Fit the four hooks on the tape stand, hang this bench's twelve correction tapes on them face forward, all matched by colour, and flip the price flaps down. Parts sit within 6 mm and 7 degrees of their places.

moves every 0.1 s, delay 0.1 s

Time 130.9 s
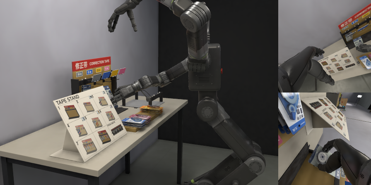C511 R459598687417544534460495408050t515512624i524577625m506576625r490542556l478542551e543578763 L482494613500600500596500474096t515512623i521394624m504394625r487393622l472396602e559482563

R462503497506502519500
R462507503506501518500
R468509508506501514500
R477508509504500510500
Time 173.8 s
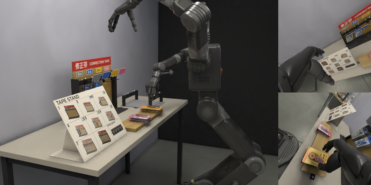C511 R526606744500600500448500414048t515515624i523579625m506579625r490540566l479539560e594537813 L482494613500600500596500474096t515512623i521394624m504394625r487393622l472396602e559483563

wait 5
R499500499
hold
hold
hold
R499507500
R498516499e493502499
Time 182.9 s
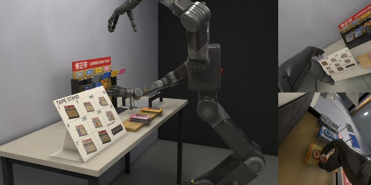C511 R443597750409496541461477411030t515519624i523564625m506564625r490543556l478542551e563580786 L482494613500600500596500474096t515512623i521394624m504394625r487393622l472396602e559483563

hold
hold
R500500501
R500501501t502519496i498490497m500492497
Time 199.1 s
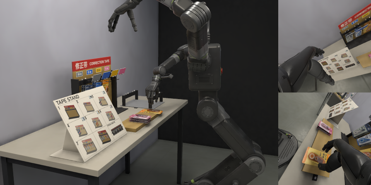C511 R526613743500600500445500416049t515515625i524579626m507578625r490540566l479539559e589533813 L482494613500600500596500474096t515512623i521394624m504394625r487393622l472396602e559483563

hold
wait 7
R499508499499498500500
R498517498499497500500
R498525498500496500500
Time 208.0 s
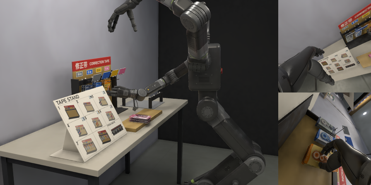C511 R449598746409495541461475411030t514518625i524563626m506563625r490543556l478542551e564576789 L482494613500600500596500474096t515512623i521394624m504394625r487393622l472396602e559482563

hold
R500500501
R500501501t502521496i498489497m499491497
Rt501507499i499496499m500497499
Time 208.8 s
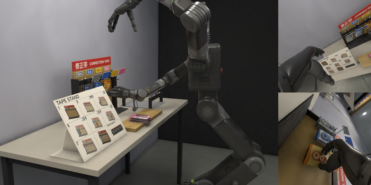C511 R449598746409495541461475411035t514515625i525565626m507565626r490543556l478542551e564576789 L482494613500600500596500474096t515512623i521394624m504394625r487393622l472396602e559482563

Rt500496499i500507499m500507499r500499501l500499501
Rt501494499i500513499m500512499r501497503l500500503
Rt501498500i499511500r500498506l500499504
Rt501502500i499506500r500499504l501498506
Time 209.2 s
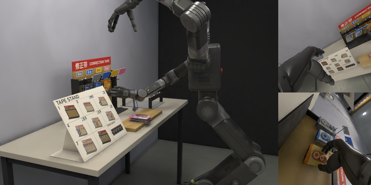C511 R449598746409495541461475411050t514511624i524576625m507575625r490540559l478541554e564576789 L482494613500600500596500474096t515512623i521394624m504394625r487393622l472396602e559482563

R501499501i499503500m500504501r500500503
R505497499500500496500t500503500r500500502l500499502e501494506
R510495497501500491500r500500502l500500502
R516492495502499486500r500500502
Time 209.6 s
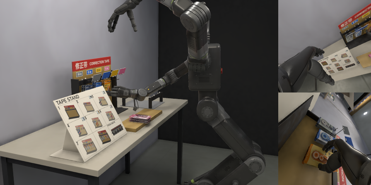C511 R451598746409500541460478411050t515514624i523579626m507579626r490540563l478540558e564574791 L482494613500600500596500474096t515512623i521394624m504394625r487393622l472396602e559483563

R519489493502498483500r500500502
R522485491501498482500r500500502
R522483490501498481500r500500502
R522484489500498480500l501499501
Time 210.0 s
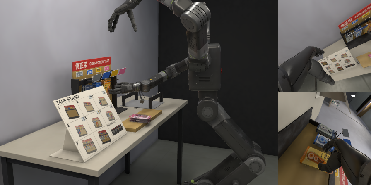C511 R459593742410521539459490410050t515514624i523579626m507579626r490540565l478540559e565562799 L482494613500600500596500474096t515512623i521394624m504394625r487393622l472396602e559483563

R522486487499498480500t500501500m499499499
R523490483497499479500t501506500i500497500m499497499r500500499l501500499
R523494479496499480500t500501500i501500500m500499500r500501500l501500500
R522499475494500480500i500499500l500501500e484468495
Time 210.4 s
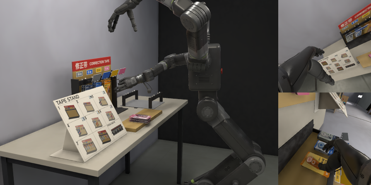C511 R469590735419546536459499409045t515518624i524577626m506577625r490540565l479539559e561546801 L482494613500600500596500474096t515512623i521394624m504394625r487393622l472396602e559483563

R522503472493500481500t500498500r500500501l500500501
R522504470492500481500
R523506469492500481500
R522506470492500481500
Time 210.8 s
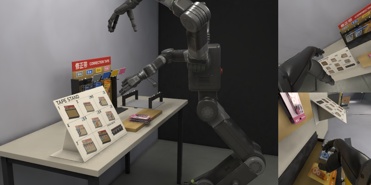C511 R478593722434569530459500409047t515516624i523578626m507578626r490540566l479539560e555537797 L482494613500600500596500474096t515512623i521394624m504394625r487393622l472396602e559483563

R522506469492500482500
R522505469492500482500
R521506469492500482500e483490484
R521506470491501482500
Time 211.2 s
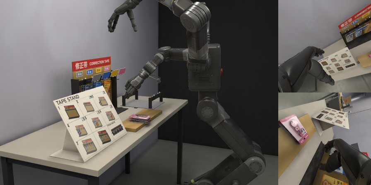C511 R487596709454586521460501409047t515516624i523578626m507578626r490540566l479539560e548534791 L482494613500600500596500474096t515512623i521394624m504394625r487393622l472396602e559483563

R521507471491501482500
R521507471492500482500
R521508472492500482500
R521511475492502482500
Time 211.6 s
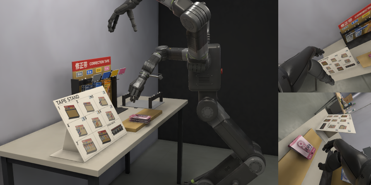C511 R497600697477597511459500409047t515516624i523578626m507578626r490540566l479539560e542533785 L482494613500600500596500474096t515512623i521394624m504394625r487393622l472396602e559483563

R521514479491503483500
R517513486493503487500
R512511492495503490500
R508507497497503494500
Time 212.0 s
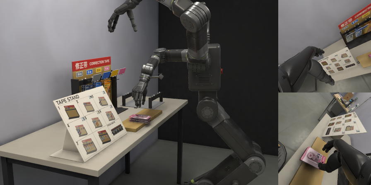C511 R504605689497600502455500411047t515516624i523578626m507578626r490540566l479539560e540538783 L482494613500600500596500474096t515512623i521394624m504394625r487393622l472396602e559483563

R505504499498502497500
hold
hold
hold
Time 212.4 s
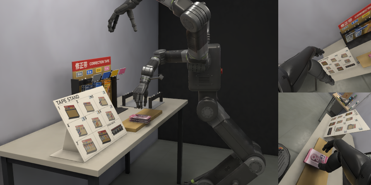C511 R506607689500600500454500411047t515516624i523578626m507578626r490540566l479539560e540540783 L482494613500600501596500474096t515512623i521394624m504394625r487393622l472396602e559483563

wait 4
R500507501e499501498
R499516501
R499525501
R499527501500501500500
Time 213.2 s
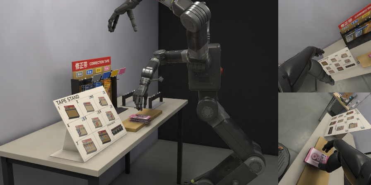C511 R505612689500600500454500411047t515516624i523578626m507578626r490540566l479539560e540542782 L482494613500600501596500474096t515512623i521394624m504394625r487393622l472396602e559482563

R500525501
R500518501
R501510501
hold
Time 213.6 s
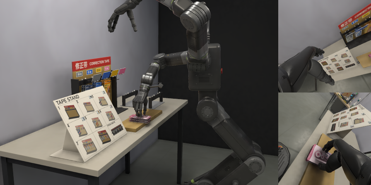C511 R505620689500600500453500412047t515516624i523578626m507578626r490540566l479539560e540548781 L482494613500600501596500474096t515512623i521394624m504394625r487393622l472396602e559482563

hold
Rt500503500i500497500m500497500
Rt500505500i500495500m500495500
Ri500495500m500495500
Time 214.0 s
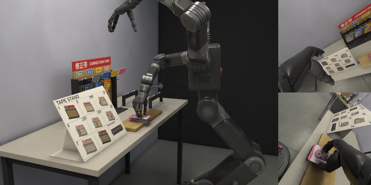C511 R505621689500600500453500412043t515518624i523575626m507576625r490540566l479539560e540548781 L482494613500600501596500474096t515512623i521394624m504394625r487393622l472396602e559482563

Rt500504500i500495500m500495500
Rt500504500i500495500m500495500
Rt500499500i500494500m500495500
Ri500499500m500495500
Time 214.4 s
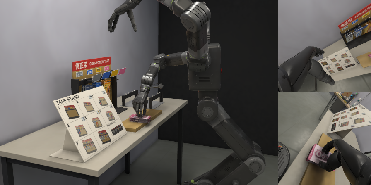C511 R505621689500600500453500412035t515520625i524571626m507570626r490540566l479539560e540548781 L482494613500600500596500474096t515512623i521394624m504394625r487393622l472396602e559482563

Rm500494500
Rm500494500
Rm500494500
Rm500494500
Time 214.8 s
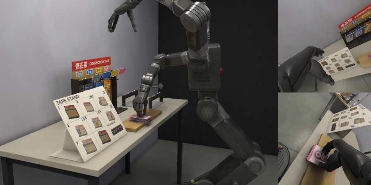C511 R505620689500600500453500412033t515519624i523570626m507563626r490540566l479539560e540548781 L482494613500600501596500474096t515512623i521394624m504394625r487393622l472396602e559482563

Rt500503500i500498500m500498499
Rt501511499i500495499m499497498r500500498l500500498
Rt501518497i499492498m499495497r500500497
R500497500t501518496i499492498m499492496l501500497
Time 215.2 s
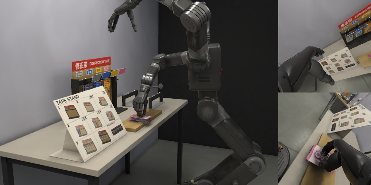C511 R505621689500600500453500412028t515522624i523567625m506562625r490540565l479539559e540548781 L482494613500600500596500474096t515512623i521394624m504394625r487393622l472396602e559482563

R500486500t501517496i499492498m500489496r500500497
R500473502r500500497l501501497
R498465511502500504500t500516496e504475510
R496464520503500509500r500500497l500500498e509472515
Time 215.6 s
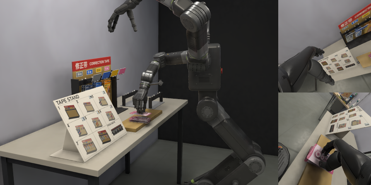C511 R504612690498600501453500412026t516522624i523566625m507562625r490540561l479540555e541542783 L482494613500600501596500474096t515512623i521394624m504394625r487393622l472396602e559482563

R494472530505500514500r500500497l500500498e516480521
R493483537507500516500
R492488540508501518500t500517496r500501497l500501498
R491489540507501518500
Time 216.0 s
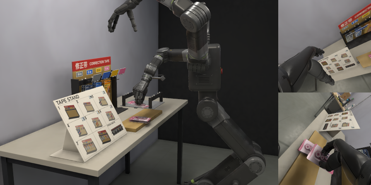C511 R501603704476597510453497412026t515522624i523566625m507562625r490540558l479540553e549537792 L482494613500600500596500474096t515512623i521394624m504394625r487393622l472396602e559483563

R491490540507500518500
R491491540508500518500r499501499l500501498
R492491540508501519500
R491491541508501519500
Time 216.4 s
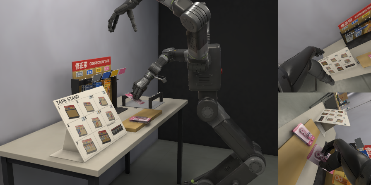C511 R496599721452586520453494412026t515522624i523565625m507562625r490541557l478541551e562539802 L482494613500600501596500474096t515512623i521394624m504394625r487393622l472396602e559483563

R491491541508500519500r500502499
R490491540508500518500
R490492541507500518500e535507514
R490492541507501519500e534509511
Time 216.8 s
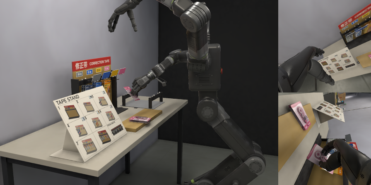C511 R491595738432568528455492411026t515522624i523565625m507562625r490543556l478542551e576542809 L482494613500600501596500474096t515512623i521394624m504394625r487393622l472396602e559483563

R490492541507501519500
R489492540508501519500
R487493540508500519500
R485495538508500519500
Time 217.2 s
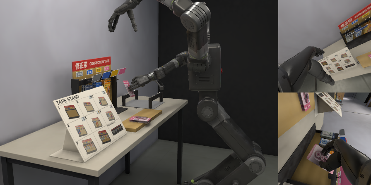C511 R486591754418545535456490411026t515522624i523565625m507562625r490543556l478542551e589547812 L482494613500600500596500474096t515512623i521394624m504394625r487393622l472396602e559483563

R480499534508501519500
R475503528508501518500
R476506519506500514500
R480506511505500510500e492517494
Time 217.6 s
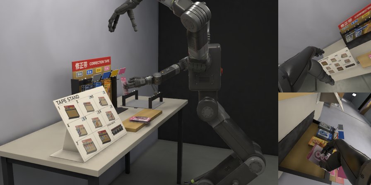C511 R477591766410521539458489410026t515522624i523565625m507562625r490543556l478542551e592557810 L482494613500600500596500474096t515512623i521394624m504394625r487393622l472396602e559483563

R487503505503500506500
R493501503502500504500
R497500501
hold
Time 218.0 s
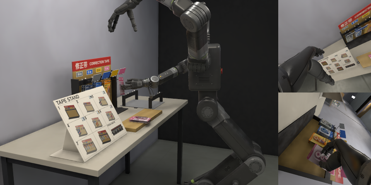C511 R473592768409514539459489409026t515522624i523565625m507562625r490543556l478542551e590560809 L482494613500600500596500474096t515512623i521394624m504394625r487393622l472396602e559483563

hold
hold
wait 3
R496499500503501498500
R492499501505501496500
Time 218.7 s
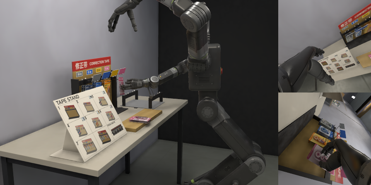C511 R473592768409514540458490410026t515522624i523565625m507562625r490543556l478542551e589559809 L482494613500600500596500474096t515512623i521394624m504394625r487393622l472396602e559483563

R489500501506500497500
R489501502505500498500
R489503503504500500500
R489503505503500503500
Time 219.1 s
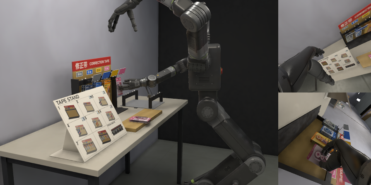C511 R468592769410514541458498409026t515522624i523565625m507562625r490543556l478542551e585558808 L482494613500600500596500474096t515512623i521394624m504394625r487393622l472396602e559483563

R486504507502500505500
R482502508502501506500
R480500510503501507500
R480501509503500506500
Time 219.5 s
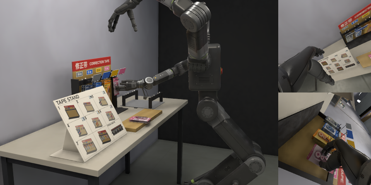C511 R461593772410505542457498410026t515522624i523565625m507562625r490543556l478542551e582564805 L482494613500600500596500474096t515512623i521394624m504394625r487393622l472396602e559483563

R482501508502500505500
R485500507502500505500
R491500505
R495500503501500502500
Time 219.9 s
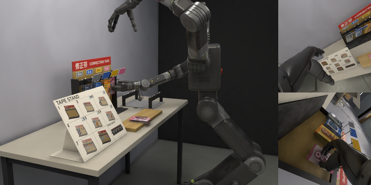C511 R455593775409498542458498409026t515522624i523565625m507562625r490543556l478542551e578568802 L482494613500600500596500474096t515512623i521394624m504394625r487393622l472396602e559483563

hold
hold
Ri500494499
hold
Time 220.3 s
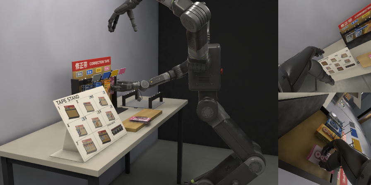C511 R455593775409497542458498409026t515522624i523565625m507562625r490543556l478542551e578569802 L482494613500600500596500474096t515512623i521394624m504394625r487393622l472396602e559483563

hold
R500500500
R500501500t500513497i499496499m499492497
Rt500504499i500499499m500497499
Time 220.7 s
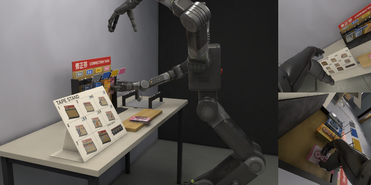C511 R455594775409497542458498409026t515522624i524565625m507562625r490543556l478542551e578569802 L482494613500600500596500474096t515512623i521394624m504394625r487393622l472396602e559483563

Rt500499500i500501500m500501500
Rt500499500i500501500
Rt500499500i500502500m500502500
Rt500498500i500503500m500502500
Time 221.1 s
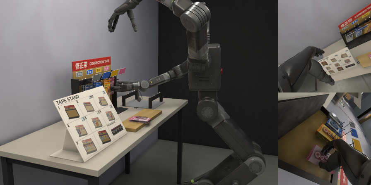C511 R455594775409497542458498409030t515520624i524567625m507563626r490543556l478542551e578569802 L482494613500600500596500474096t515512623i521394624m504394625r487393622l472396602e559483563

Rt500495500i500507500m500508500r500499501l500499501
Rt500493500i500508500m500513499r500499502
Rt500497500m500511500r500498506l500499504
Rt500501500r500499504l501499504
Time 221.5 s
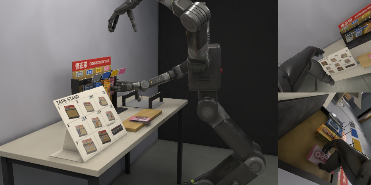C511 R454594775409497542458498409045t515514624i524575625m507575625r490542558l478541552e578569802 L482494613500600500596500474096t515512623i521394624m504394625r487393622l472396602e559483563

R501499500t500501500i500503500m500503500l501499506e499496501
R506497498498500496500r500498503
R513493495496500491500r500498504l500499504
R519489492495499487500l500500502e508471515
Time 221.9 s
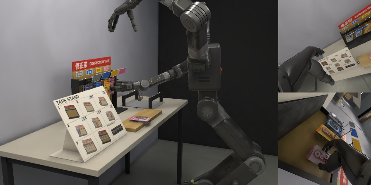C511 R457593774410503543457498410047t515516624i524577625m507578625r490539563l479539558e579566803 L482494613500600500596500474096t515512623i521394624m504394625r487393622l472396602e559483563

R522486490494499485500r500500502e505457517
R524483489493499483500r500501501
R526482487492499481500r500501501
R525485482492499480500r500501501
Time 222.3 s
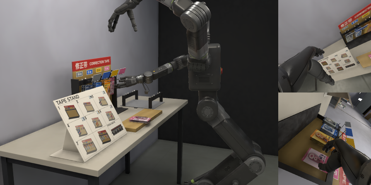C511 R466587769412527539459499409047t515516624i524578625m507578625r490540565l478539559e581547810 L482494613500600500596500474096t515512623i521394624m504394625r487393622l472396602e559483563

R524490475492499480500
R521498465491500480500
R520504456491500481500
R520509450491500480500
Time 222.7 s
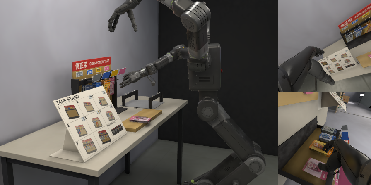C511 R476587755423554534460500409047t515515624i524578625m507578625r490540566l478539559e576530809 L482494613500600500596500474096t515512623i521394624m504394625r487393622l472396602e559483563

R519511449492500481500e465473482
R518511448492500481500e463476478 Le501500500
R519512447492500481500e463481475
R519512448491501481500e464485473
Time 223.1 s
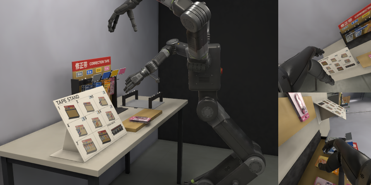C511 R484593734440576527460500409047t515515624i524578625m507578625r490540566l478539559e562521801 L482494613500600500596500474096t515512623i521394624m504394625r487393622l472396602e559482563

R519512448491500481500e465488471
R518512449491500481500
R518511449492500481500
R518512449492500481500
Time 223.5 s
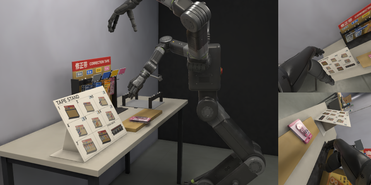C511 R492599712463591517459500409047t515515624i524578625m507578625r490540566l478539559e548516789 L482494613500600500596500474096t515512623i521394624m504394625r487393622l472396602e559482563

R518512449491500482500
R519515455491502482500
R520516464491503482500e481506474
R517516477492504485500e487509483
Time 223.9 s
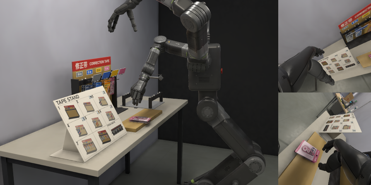C511 R501605693488599506457501410047t515516624i524578625m507578625r490540566l478539559e538518776 L482494613500600500596500474096t515512623i521394624m504394625r487393622l472396602e559482563

R513513488494504489500
R509509495496503493500
R505504498498502497500
R502502499499501499500
